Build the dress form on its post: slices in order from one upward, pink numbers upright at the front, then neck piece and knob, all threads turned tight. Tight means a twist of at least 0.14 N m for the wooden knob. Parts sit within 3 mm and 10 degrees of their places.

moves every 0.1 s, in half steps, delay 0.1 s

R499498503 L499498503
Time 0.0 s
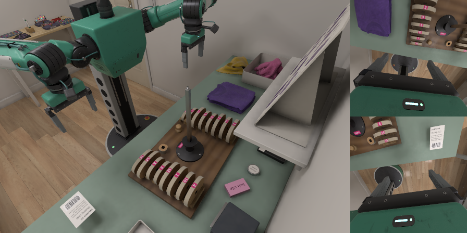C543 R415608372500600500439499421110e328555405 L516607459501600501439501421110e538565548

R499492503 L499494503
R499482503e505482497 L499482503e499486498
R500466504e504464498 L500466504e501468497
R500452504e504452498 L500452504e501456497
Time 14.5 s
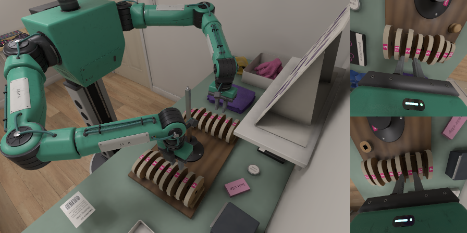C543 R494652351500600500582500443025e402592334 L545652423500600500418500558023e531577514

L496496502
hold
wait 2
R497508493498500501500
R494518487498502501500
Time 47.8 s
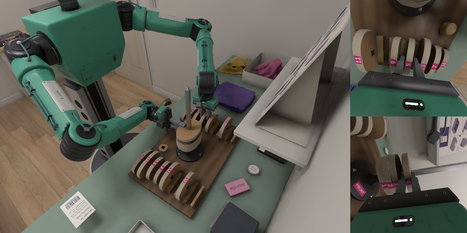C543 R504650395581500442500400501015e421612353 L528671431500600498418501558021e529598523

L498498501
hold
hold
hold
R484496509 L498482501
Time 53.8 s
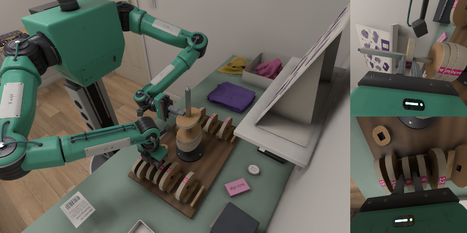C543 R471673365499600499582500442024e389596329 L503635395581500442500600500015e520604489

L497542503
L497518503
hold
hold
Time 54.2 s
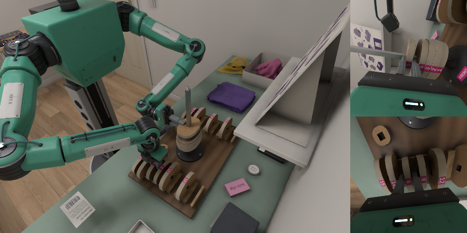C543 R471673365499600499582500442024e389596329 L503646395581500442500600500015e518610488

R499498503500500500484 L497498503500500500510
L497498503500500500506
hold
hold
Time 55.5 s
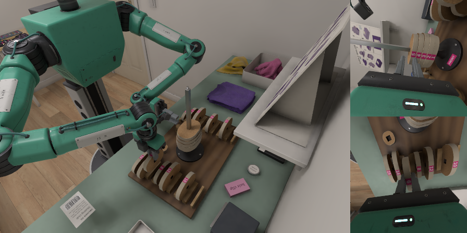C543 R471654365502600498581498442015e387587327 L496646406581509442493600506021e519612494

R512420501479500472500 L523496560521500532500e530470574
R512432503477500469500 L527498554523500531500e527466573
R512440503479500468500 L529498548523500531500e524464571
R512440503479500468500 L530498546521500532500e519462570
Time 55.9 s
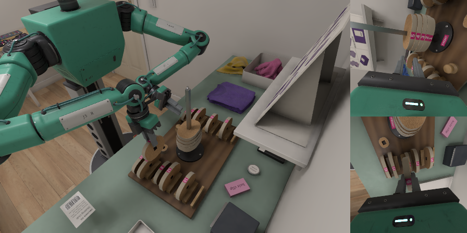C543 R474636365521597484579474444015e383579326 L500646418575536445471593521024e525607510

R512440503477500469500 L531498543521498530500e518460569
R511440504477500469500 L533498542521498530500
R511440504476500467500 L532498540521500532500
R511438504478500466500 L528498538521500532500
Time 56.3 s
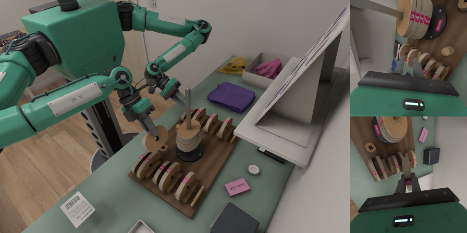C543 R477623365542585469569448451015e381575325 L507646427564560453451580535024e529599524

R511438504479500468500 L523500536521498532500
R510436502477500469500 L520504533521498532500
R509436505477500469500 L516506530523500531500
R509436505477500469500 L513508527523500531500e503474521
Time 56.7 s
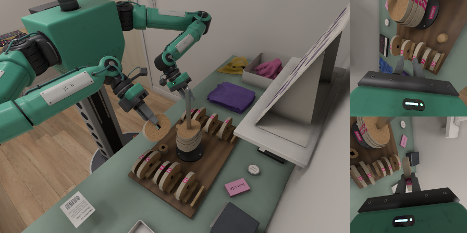C543 R479610366560567456554425461015e380574325 L512646435548580464434560545024e530592535

R510436507476498467500 L508510523521500532500e502476508
R511438510476500467500 L504512518521500532500
R516438515478500466500 L498516514523500531500
R524442524479500468500e539496508 L494520511523502531500
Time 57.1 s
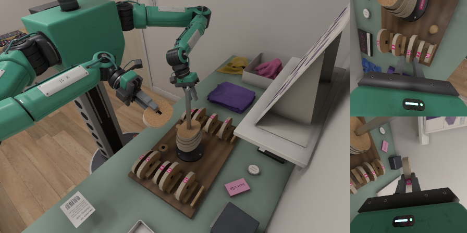C543 R481597367573542447535409476015e382573325 L515648439528594478423535553024e530587538

R531448539477500469500e559492514 L493524510521502532500
R544462557479500472500 L493534508519500527500
R556476573483500477500 L492542506516500521500
R563488579487500482500 L494540505510500513500
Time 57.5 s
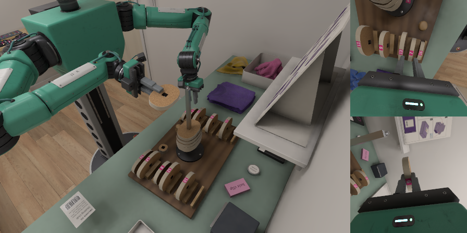C543 R488587375580516442513401491015e394572329 L514654441506600493418509557024e531589535

R559500576491500486500e603512552 L497532503
R549510568493500490500e587510550 L496516502501500502500
R537516556494500492500e564514543 L496504502e499504494
R521524532e535520523
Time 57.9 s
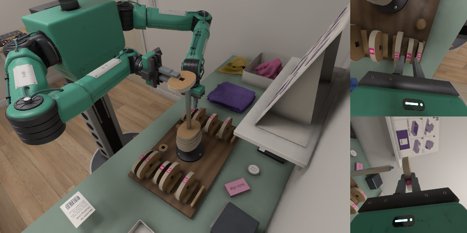C543 R501586390581503441502400499015e417574340 L514661442500600498418501558024e530592533

R509522514
R499514503
hold
hold
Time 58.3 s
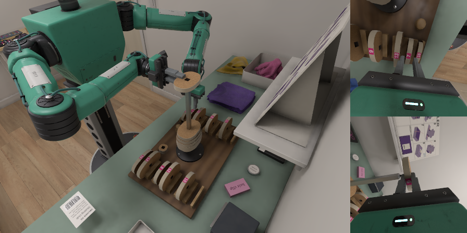C543 R505591395581500441501400500015e422577344 L513661442499600498418501558024e530592533

hold
R498498501499500498500
hold
L497498497
hold
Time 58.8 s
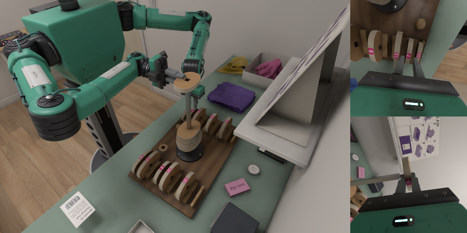C543 R505591395581500441500400500015e422578344 L513661442499600498418501558024e530592533

hold
hold
R496508500 L496512500
R496520500 L496526500
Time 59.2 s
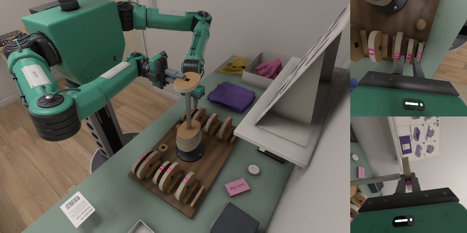C543 R505591395581500441500400500015e422578344 L513661441499600498418501558024e530592533

R497530499 L497542499
R498536501 L497548499
R498554501e502528504 L496544500
R496574502e503536505 L498532501
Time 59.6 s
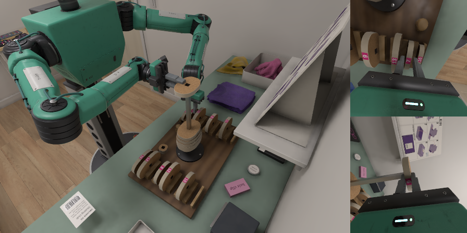C543 R505597395581500441500400500015e422581344 L513669441499600498418500558024e530596532

R496590500e502548510 L498516501
R497602499e497562508
R497608499e499560512
R496606502e500558515
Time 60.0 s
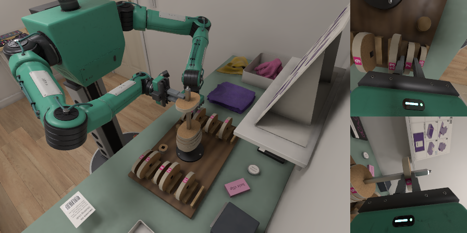C543 R505615395581499442500400501015e422591346 L513674441499600498418501558024e529598531

R496598502e499556516
R496588502501500502500e497554517
R497564499e497538512
R497540499e499520507
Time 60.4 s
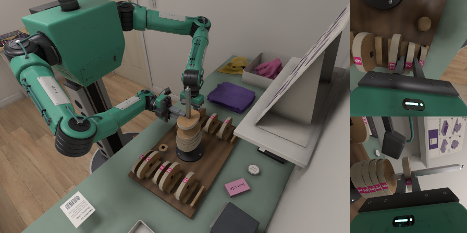C543 R505637395581500442500400501015e422603350 L513674441499600498418501558024e529598531

R496516502
R496504502
hold
R498498501500500500510 L498498501500500500484
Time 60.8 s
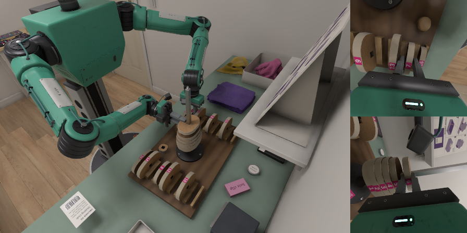C543 R505642395581500442500400501015e422606351 L513674441499600498418501558024e529598531

R497496499500500500506
hold
hold
R496498502
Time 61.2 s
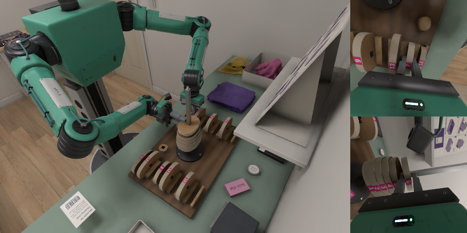C543 R505642395581500442501400500021e422606351 L513674441499600498418501558015e529598531

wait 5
R497498499
R497498497
hold
hold
hold
R484498509 L497482499
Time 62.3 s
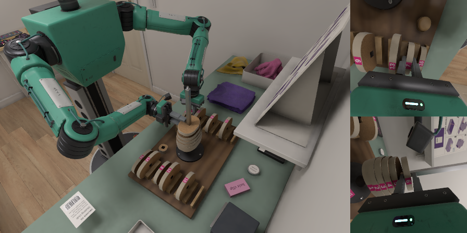C543 R504642395581500442501400500021e422606351 L513674441499600498418501558015e529598531

R469498519 L497460499
R452498524503500503500 L498428501
R439498521506500508500e488504492 L498402501499500498500e509452505
R434496500512500516500e470492474 L500388496495500494500e509444505
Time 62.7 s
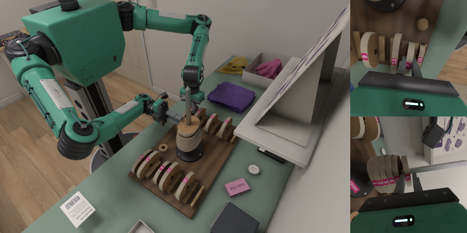C543 R499642398581502442502400500021e421608351 L513666441499600498418501558015e530595532

R435498475518500525503e450482455 L503390492491500486500e504448505
R443500462522500529500e438476447 L505404487485500478500e503458507
R451500456523500531500e435470449 L508418483479500470500
R460502457521500530500e436466452 L510432482479500468500
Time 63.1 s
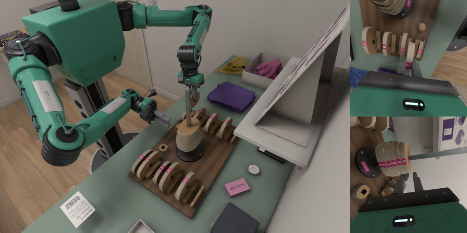C543 R486642395579522443518402488024e412605343 L514644440509599491419512557015e531584534

R467502456521500530500 L510438482477500469500
R473504455521500530500 L510440482477500469500
R476504454521500530500 L508438483478500466500
R479504450521502532500 L508438483478500466500
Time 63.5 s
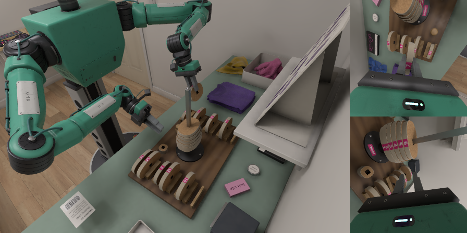C543 R479643385572547449539412473024e398597333 L516630436531592475425540553015e531579536

R480504452523500531500 L508438483477500469500
R484506455523500531500 L509436485477500469500
R485508458521500530500e462460484 L509436485478500466500
R490508463521500530500 L507436486478500466500
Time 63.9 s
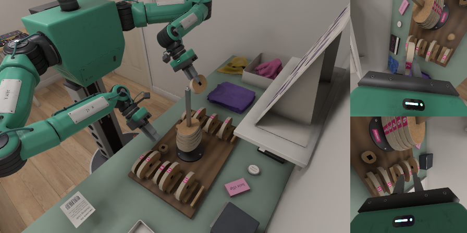C543 R475645374558570458558429460024e386589327 L518617432552576461438565544015e531575536

R492510464521500530500 L507436486477500469500
R496512467521502532500 L507434486477500469500e500488491
R498514472521500532500 L506434484478500466500e501486488
R504514476522500529500 L501436482478500466500e502488479
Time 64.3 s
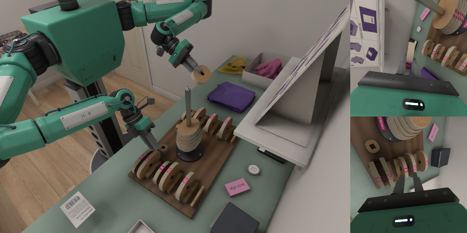C543 R474647367539587470571451450024e381582326 L520603429567555451455584532015e532573535

R506518480523500531500 L497440475476500467500e501496473
R511516482521500530500 L490438465476500467500
R511524486521500530500 L481448454479500468500
R515524489520502528500e543504513 L468456435480500472500
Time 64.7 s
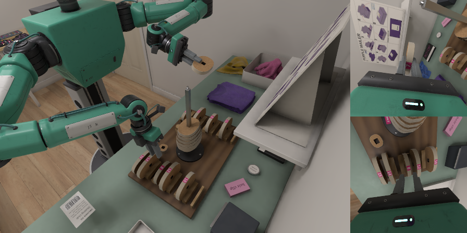C543 R475652362518597485579477444024e385582326 L520591424577528443477596516015e532571529

R512536492519502527500e544510515 L456476419483500477500
R508536494512500516500 L449492413488500484500
R503532497506500508500 L448502416491502486500
R498516501 L453508427493502490500
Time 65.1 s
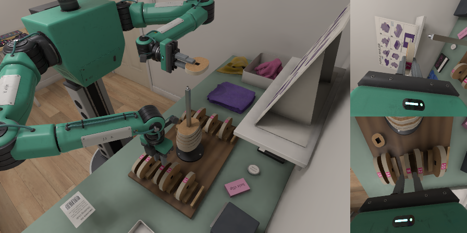C543 R478658359500600498581499442024e393584329 L512585407581508442494600505015e530571507

L464518446494500492500
L478522471496500495500e487512458
L491522489e494508483
L497512499e498510496
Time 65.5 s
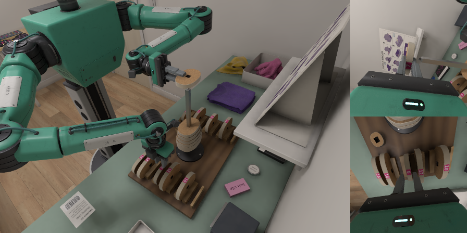C543 R478660359499600499581500442024e393585329 L505589395581500441500600501015e526575491

Le501508502
hold
hold
L499498503
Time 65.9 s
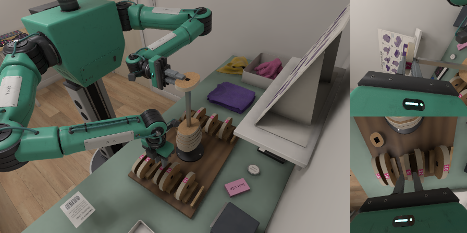C543 R478660359499600499581500442024e393585329 L504590394581500441500600500015e526576490

R501498502
R502498504 L500498504
hold
L500498504
hold
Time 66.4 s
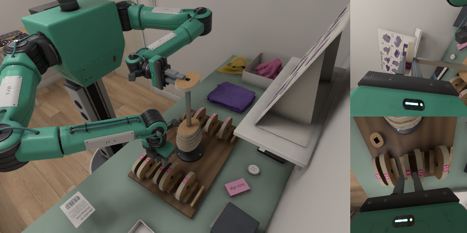C543 R479660359499600499581500442024e394585329 L504590394581501441500600500015e526576490

hold
R499510503 L499508503499500498500
R496526502 L498520501
R496544502 L498530501
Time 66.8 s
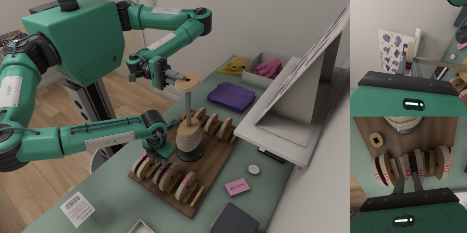C543 R479662360499600499581500442024e394586329 L504592394581500441500600500015e526576490

R499550503 L498534501
R499546503 L497548503e496528495
R501534502 L497562503e496532495
R499518503 L499580503e493544494
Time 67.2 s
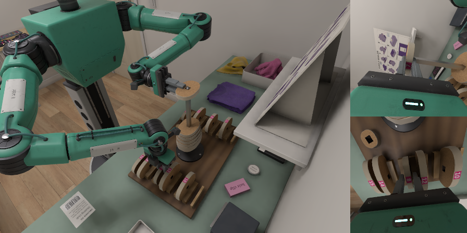C543 R478672359499600499581500442024e394591330 L504601394581500441501600500015e525581489

L499596503e491556495
L497600503e489560496
L497598503e487558495
L497592503e487552495
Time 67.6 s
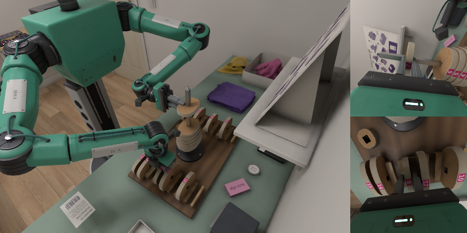C543 R478674360499600499581500442024e395592331 L504621394581500441500600500015e523592488

L499582503e488546497
L499558503e490532498
L499536503
L497518503
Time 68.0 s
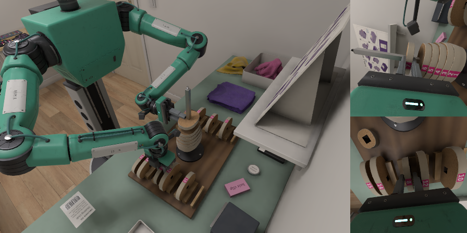C543 R478674359499600499581500442024e395592331 L504636394581500441500600500015e521601487

hold
L499498503
R498498501500500500484 L499496503500500500510
L499496503500500500506
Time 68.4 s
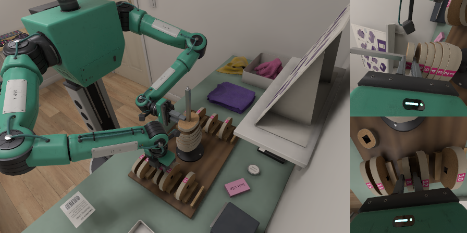C543 R478674359499600499581500442023e395592331 L504638394581500441500600500016e520603487

hold
hold
hold
hold
R499480503 L486498513
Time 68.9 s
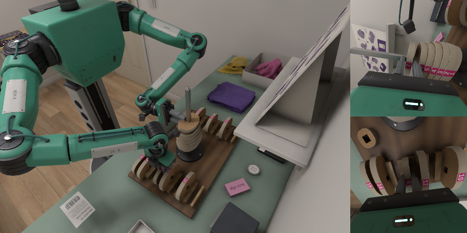C543 R478674359499600499581500442015e395592331 L504638394581500441500600501021e520603487

R499458503 L471498524
R499426503e499462494 L459498541502500504500
R499404503 L460498556506500508500
R502388504495498494500 L478498567513500518500e518494540
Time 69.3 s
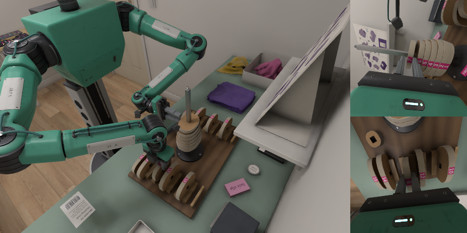C543 R478663359500600499581500442015e394588330 L498638400581502441498600502021e520604488

R503388505489498485500 L501498570519500527503e528482562
R505404506483500477500 L518500567521500530500e532474575
R508420507480500472500 L524504562523500531500
R508432507479500470500 L529506553523500531500
